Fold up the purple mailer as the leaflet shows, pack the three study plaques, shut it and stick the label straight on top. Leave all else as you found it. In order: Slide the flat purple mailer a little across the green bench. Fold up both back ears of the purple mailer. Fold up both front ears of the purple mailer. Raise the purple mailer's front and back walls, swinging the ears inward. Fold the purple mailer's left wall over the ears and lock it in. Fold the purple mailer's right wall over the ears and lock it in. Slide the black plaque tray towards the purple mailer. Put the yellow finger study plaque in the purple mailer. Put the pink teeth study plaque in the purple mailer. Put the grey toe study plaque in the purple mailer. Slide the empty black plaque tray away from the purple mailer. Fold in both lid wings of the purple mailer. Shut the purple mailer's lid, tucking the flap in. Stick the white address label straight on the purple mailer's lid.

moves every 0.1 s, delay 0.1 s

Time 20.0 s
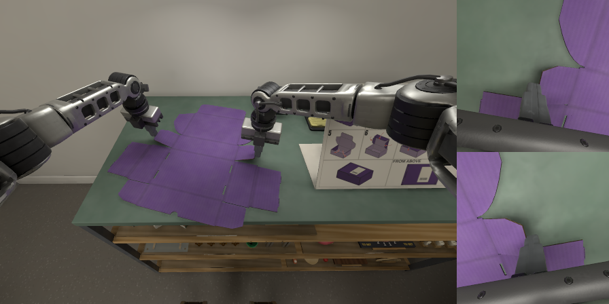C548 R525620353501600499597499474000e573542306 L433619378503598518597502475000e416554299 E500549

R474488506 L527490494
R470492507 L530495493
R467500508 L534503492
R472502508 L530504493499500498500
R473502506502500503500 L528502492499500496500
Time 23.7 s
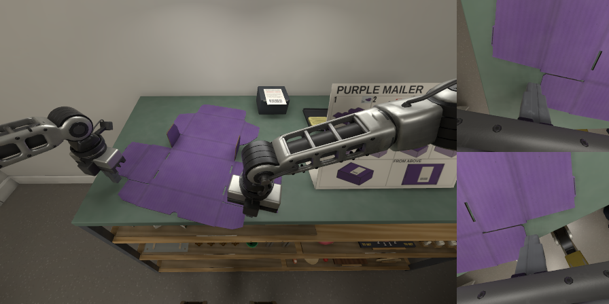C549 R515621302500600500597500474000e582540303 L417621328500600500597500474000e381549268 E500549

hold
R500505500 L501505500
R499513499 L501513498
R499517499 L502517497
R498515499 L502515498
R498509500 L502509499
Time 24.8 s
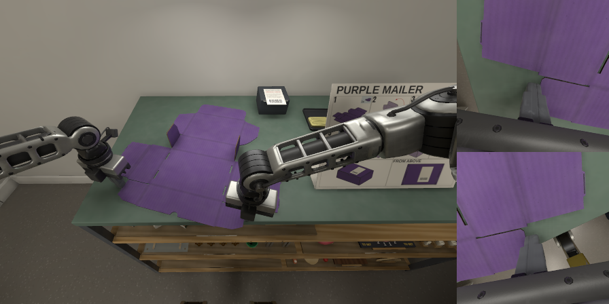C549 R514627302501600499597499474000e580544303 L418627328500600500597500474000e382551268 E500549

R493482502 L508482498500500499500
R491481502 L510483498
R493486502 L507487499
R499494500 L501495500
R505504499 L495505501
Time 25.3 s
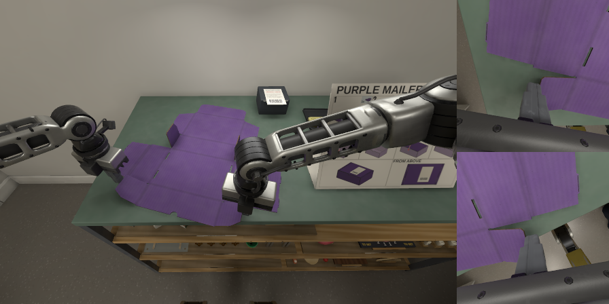C548 R512619303501600500597499474000e580540304 L420619327499600500597501475000e381549268 E500549

R508513498e506504497 L493513502
R506518499e502507498 L495517502
R501518500e499509499 L499519501
R497513501e497508500 L501514499
R496506501e496503501 L503505499
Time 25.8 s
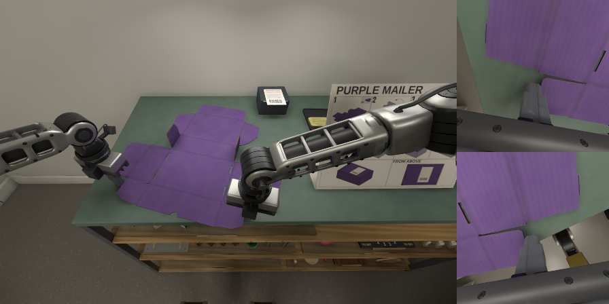C549 R514625302500600500597500474000e581543303 L418626328500600500597500474000e382551268 E500549

R496498501 L504497499
R495489501 L506491498
R492484502 L508486498
R490483502 L511484497
R486483503 L515483497
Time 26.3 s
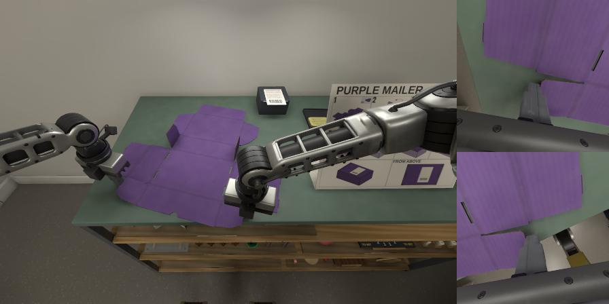C549 R513624302501600500597499474000e579542304 L419624327499600500597501475000e382551268 E500549

R482483505 L518485496
R478485506 L522487494e502496506
R474489507 L526491493
R470495508 L530497492
R470500508 L528500493
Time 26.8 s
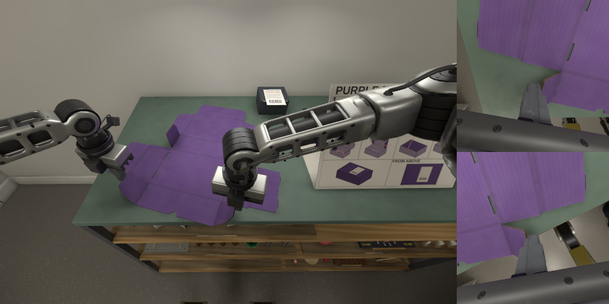C548 R505615305501600500597499474000e573538306 L427615326499600500597501474000e382548271 E500549

R472501507501500502500 L527500493500500498500
R473504507501500505500 L527503493499500495500
R475509507502500507500 L525508494498500493500
R477514506502500507500 L524514494498500493500
R481519504502500507500 L519519495498500494500
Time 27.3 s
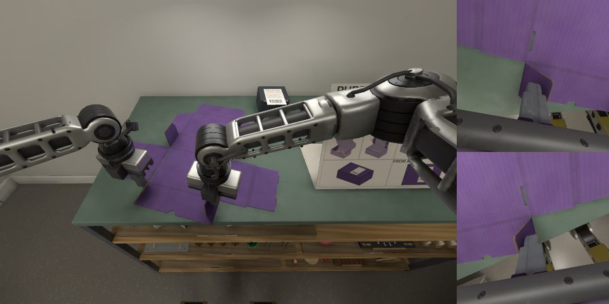C549 R491617308495600501597505474000e563541307 L441617322505600499596494474000e386552274 E500549

R486523503502500506500 L514523496499500494500
R492520502501500504500 L509519498499500496500
R496512501 L504511499
R499504501 L501505500500500499500
hold
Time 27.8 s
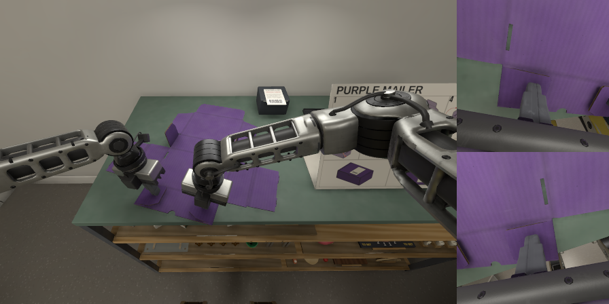C548 R485625310487599503596514474000e560548306 L448625320513599496596487475000e388557275 E500549

hold
hold
R502497500500500499500 L499499501500500501500
R506485499499500497500 L494487502501500503500
R514475497499500496500 L485476504501500505500
R523473494499500494500 L477473506502500506500
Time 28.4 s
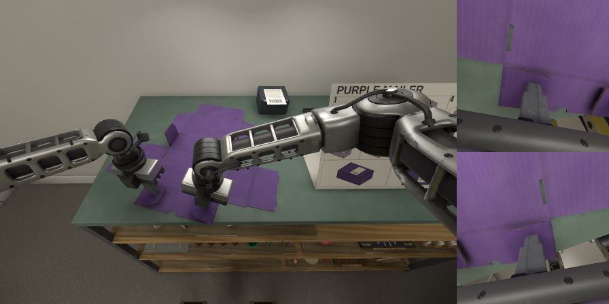C549 R486623309489599503596512474000e561546306 L447623320512599497596488474000e388555274 E500549

R530481492498500493500 L470480508502500506500
R534490491498500493500 L466490509502500507500e492487494
R526488498498500494500 L469498497501500506500e489488488
R509475512 L477503474
R492471526499500499517 L491508461
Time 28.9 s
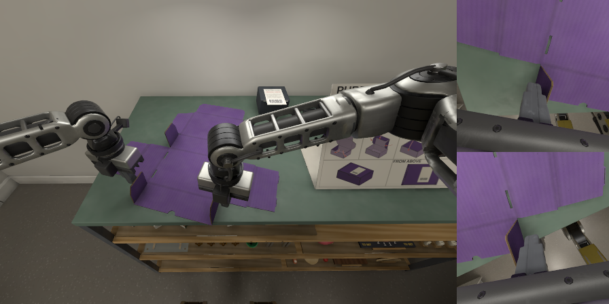C549 R500613306499600500597501474000e569538307 L432614323501600500597499474000e382549271 E500549

R480481535 L509513463
R475495539500500500540 L516512475
R474505540 L510507488
R475515537501500500536
R477525532
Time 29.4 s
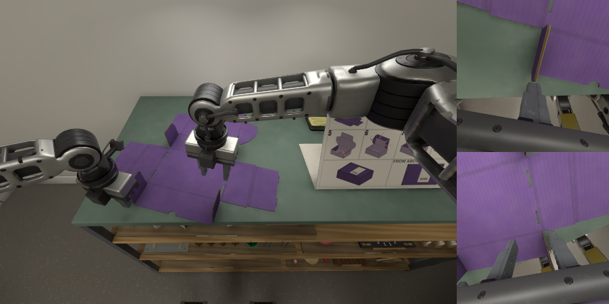C549 R491606324500600499597500474049e559535308 L434619308500600500597500474000e379548263 E500549

R482535526501500501521
R486542520
R491541513
R496534506
R499522502
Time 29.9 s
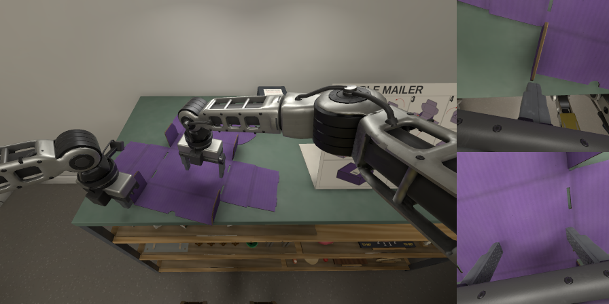C549 R482623337500600499597500474100e543547305 L434619307500600500597500474000e379548263 E500549

R500510500
L500501501
hold
hold
hold
hold
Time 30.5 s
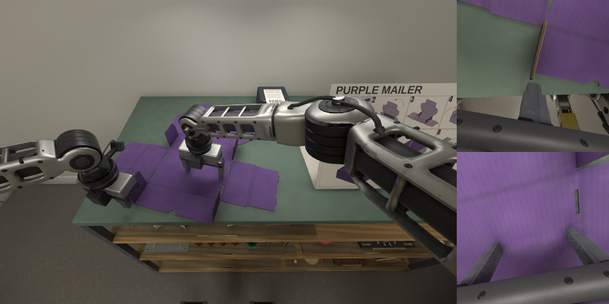C548 R482626338500600500597500474101e541549305 L434619308500600500597500474000e379549264 E500549

L499501502
L499501503
hold
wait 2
R500512500 L497499506
R500513500 L495498510
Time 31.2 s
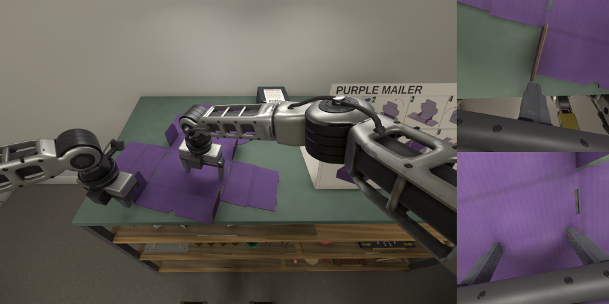C548 R482626338500600500597500474101e542549305 L433619308500600500597500474000e379549264 E500549

L497496510
L499495508
L501493508
L501491509
L502490511
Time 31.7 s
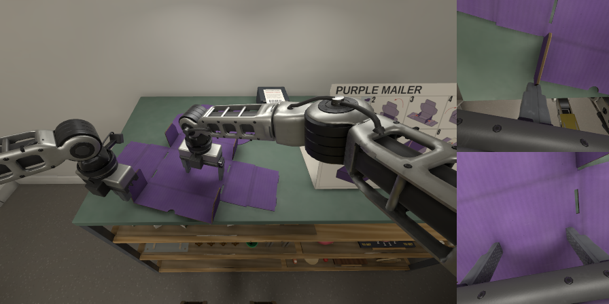C548 R482626338500600500597500474100e541549305 L432616312500600500597500474000e379548266 E500549

L503490514
R500513499499499500500 L504489518
L505489520
R501513498 L505490523
L506493526
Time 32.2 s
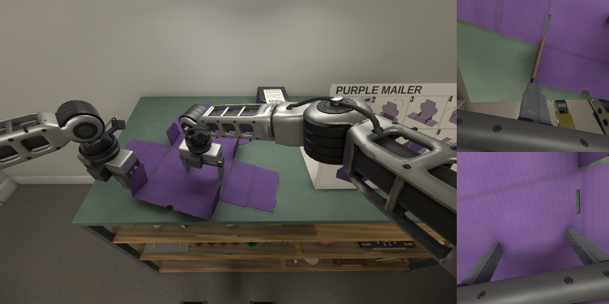C548 R481627339500600500596500473100e541549305 L434610319500600499597500474000e381548270 E500549

L507497528
L506501528
L505506525
L505510523
L504512518
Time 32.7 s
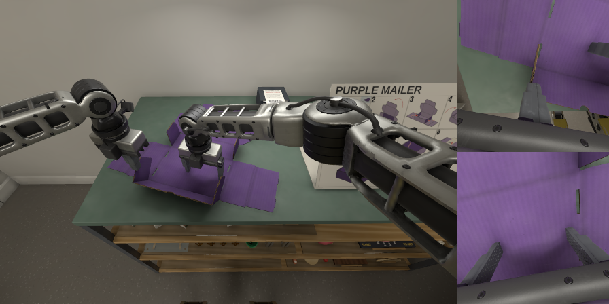C548 R481627339500600500596500473100e541549305 L437606331500600500597500474000e387549278 E500549

L502514514e508502509
L501516511
L501516509
L500515505
L500511503499500500500
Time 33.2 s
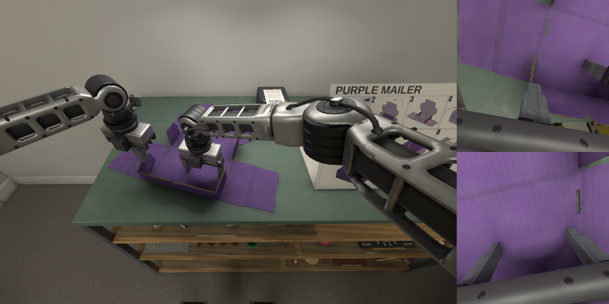C548 R481627338500600500596500473100e541549305 L439608338501600502597500474000e391549283 E500549

L503496512502500499500
L507480528507500498500
L511478544510500497500
L513488552511500497500
L514498555511500497500
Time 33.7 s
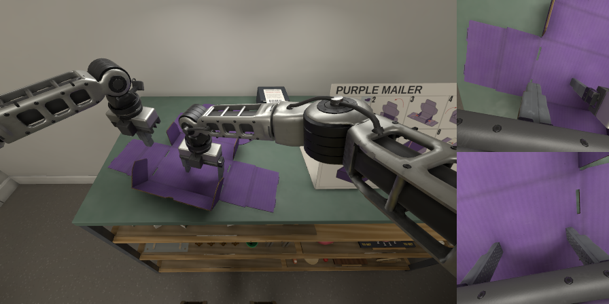C548 R481626338500600500596500473100e541549305 L443602351504599512597500474000e395548287 E500549

L514501556511500497500
L514502556511500497500e530499521
L514503555511500498500
L513510552508500499500
L511520545505500499500
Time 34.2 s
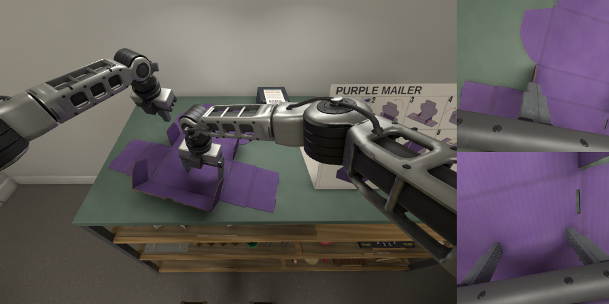C548 R481627338500600500596500473100e541549305 L451602380508595530597500474000e411549298 E500549

L507534530
L503545514
L499535501
L497515495
L496501493
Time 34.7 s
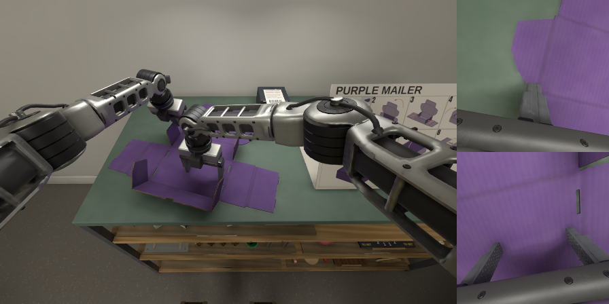C548 R481627338500600500596500473100e541549305 L453617389509594533597500474000e428554303 E500549

L497498492
L497497491
L496496490
L495495488
L495493487497500500500
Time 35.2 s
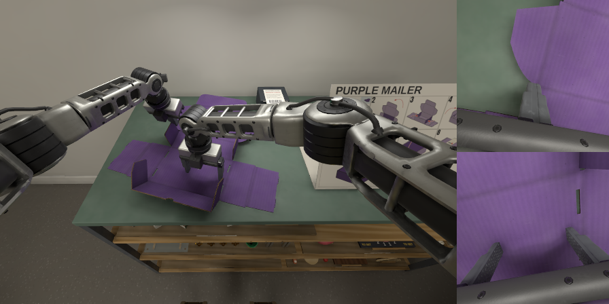C548 R481627338500600500597500474100e541549305 L452614386509593534597500474000e421554301 E500549

L495492485e482494494
L494492482
L493494478
L492496476497500501500
L492501475
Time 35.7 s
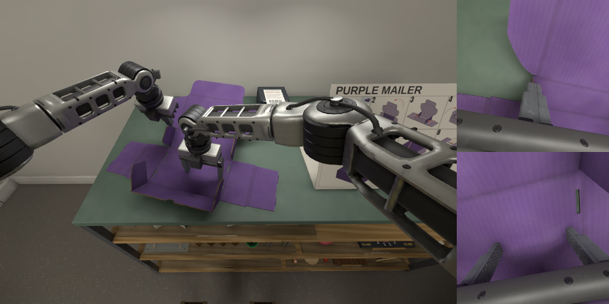C548 R481627338500600500597500475100e541549305 L450607378510594534597500474000e411552297 E500549

L492504475496500501500
L492508475
L493510477
L494511480497500501500
L496512484
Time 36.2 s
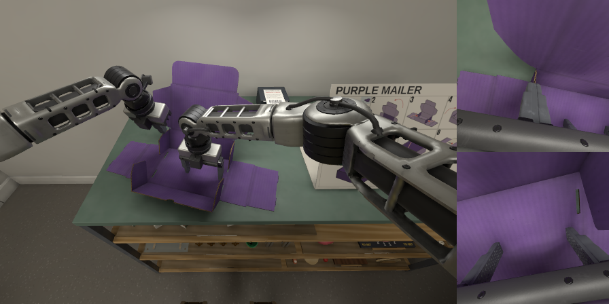C548 R481627338500600500597500475100e541549305 L447606367509594532597500474000e401552291 E500549

L497511488
R502512499 L499509490
R499506501 L499508493
R496496503500501500476
R495480503502501500500
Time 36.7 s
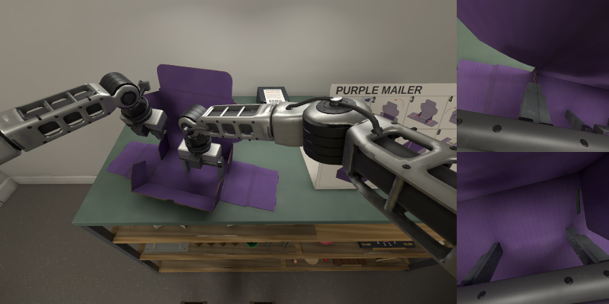C548 R481626338500600500597500475099e541549305 L446608361508595531597500474000e397552288 E500549

R497464501504500499467
R503457497509500497500
R508459492513500496488
R512468483516500496500
R516477474516500496500
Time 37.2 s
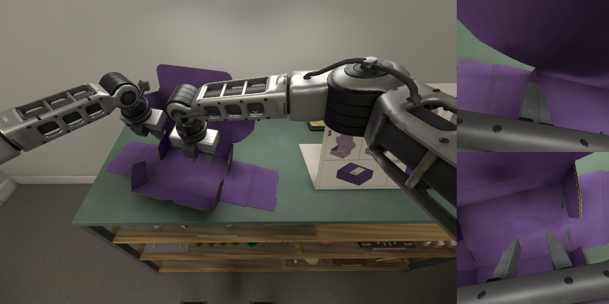C548 R482608336504599515597500475040e546537307 L446608361508595531597500474000e397552287 E500549

R519487467516500495500
R520493465516500495500
R520497464516500495500
R519497466516501496500
R512498478510501497500e489492498
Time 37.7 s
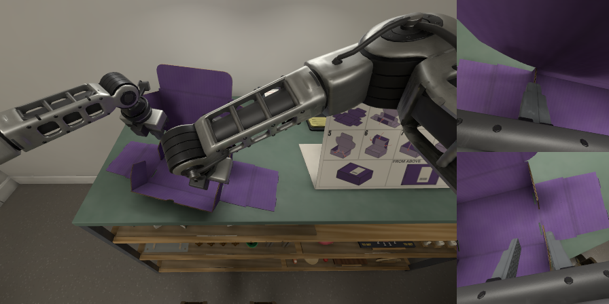C548 R492602318511589544597500475040e551526308 L446608361508595531597500474000e397552287 E500549

R504500492 Le501499502
R500501499500500499500
hold
hold
R501523505499500500497 L499507496
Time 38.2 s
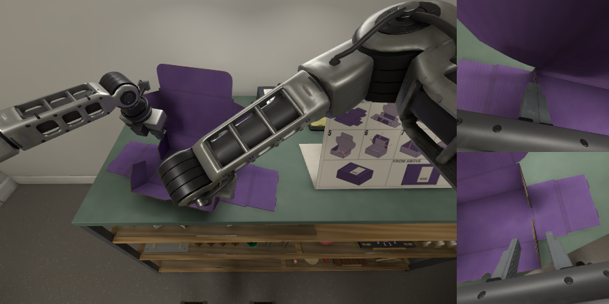C548 R494601314513586550597500475040e549523308 L446607361508595531597500474000e397552288 E500549

R502545510 L499508494
R503554512500500500495 L499508495
R503549512
R504532515 L499506499
R505512519
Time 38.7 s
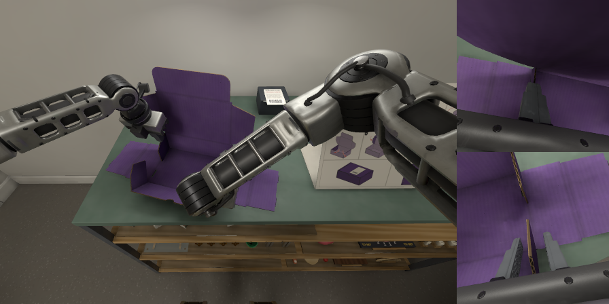C548 R496623319514586550597500474034e547535308 L446608360508595531597500474000e396552287 E500549

R505501520
R505500519
R507501523
R508502528
R508504529
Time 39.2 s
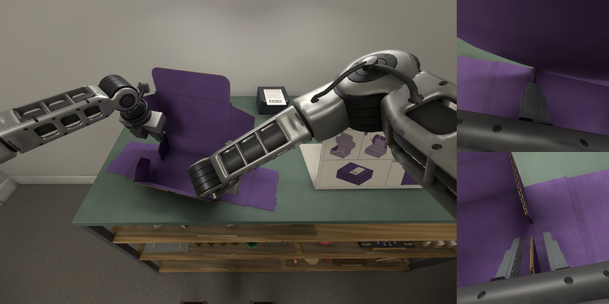C548 R498623330513586549597500475034e550536308 L446608360508595531597500474000e396552287 E500549

R507507524
R505506515
R503503507
R501502503
hold
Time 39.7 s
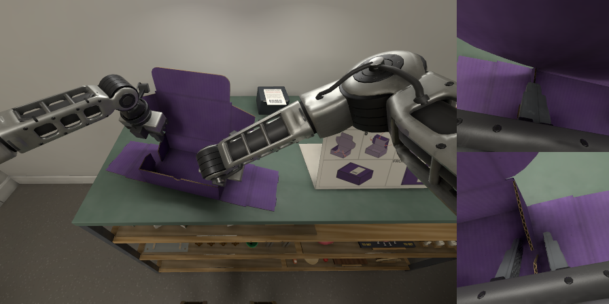C548 R500624338513586549597500474034e552536308 L446608360508595531597500474000e396552287 E500549

hold
R500501501500500500466
hold
hold
hold
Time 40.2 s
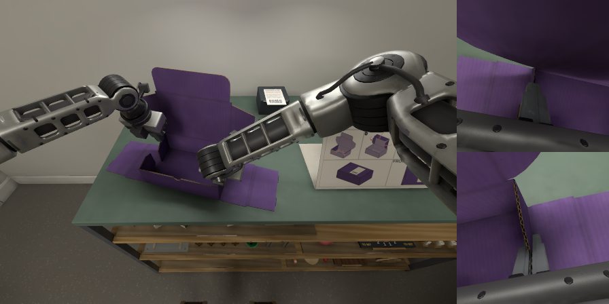C548 R500624338513586549597500474002e553536308 L446608360508595531597500474000e396552287 E500549

L497504500
L486496497497500501500
L473487493496499501500
L463487491495500501500
L456495488492500502500
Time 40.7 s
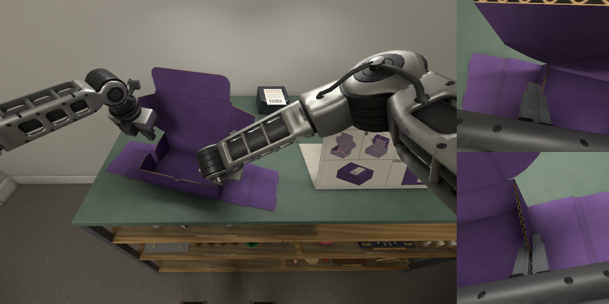C548 R500624338513586549597500475002e553536308 L439605358507596527597500475000e394550285 E500549

L452500488491500502500
L452501488491500502500
L453506489491500502500
L455512491491500503500
L459522494491500503500
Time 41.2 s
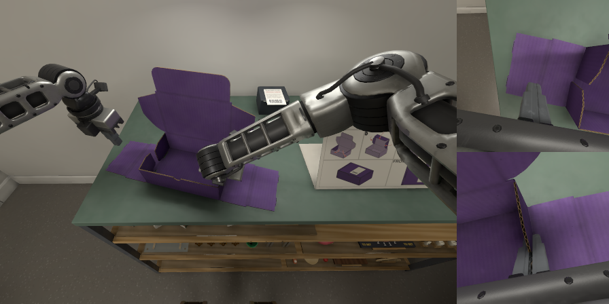C548 R500624338513586549597500475002e553536308 L414606352504599512597499474000e387547278 E500549

L463530496492500503500
L471537500494500502500e509508508
L478538503496500501500
L487525502498500501500
L495510501
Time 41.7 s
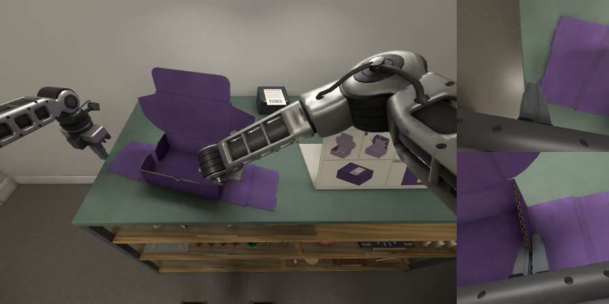C548 R500624338513586549597500475002e553536308 L398623351501600500597499474000e390551280 E500549

hold
hold
hold
L500500500
L501505500
L502514499
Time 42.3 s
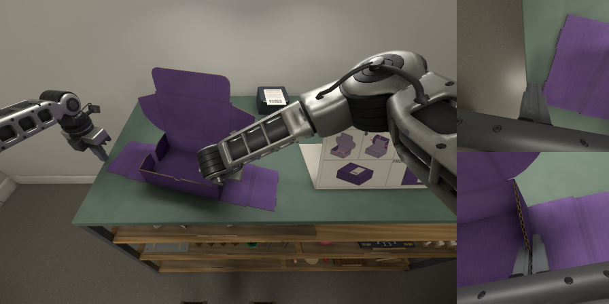C548 R500624338513586549597500475002e553536308 L397624351500600500597500474000e391552281 E500549

L505516498
L507509497
L509504498
L508503498
L506500499499500497500
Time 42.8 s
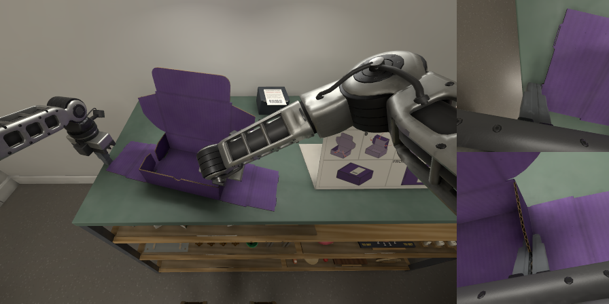C548 R501624338513586549597500474002e553536308 L399627350499600501597501475000e392553281 E500549

L505496499498500493500
L505491499497500489500
L507488499496500485500
L509488499496500483500
L511488499496501483500
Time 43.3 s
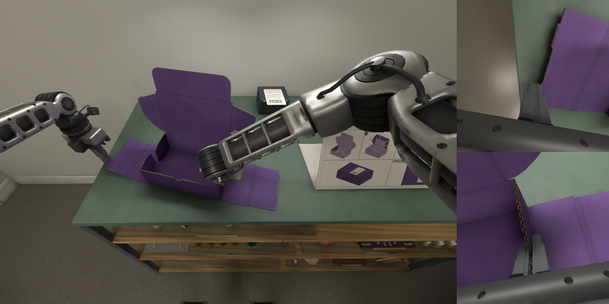C548 R501624338513586549597500475002e553536308 L400624349515599496596484475000e392553281 E500549

R499502500 L515489499496501483500
L520490500495501483500
L525491500496501484500
L530491501497501486500
L534490502497501489510
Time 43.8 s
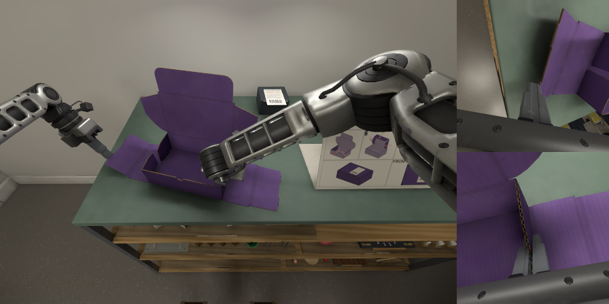C548 R502624338513586549597500474003e554536308 L405617349541591490588458477000e395553285 E500549

L534486503498501494508
L528478503500500500512
L530476504501500503500e493490498
L533479506502500507531
L532483507504500513500
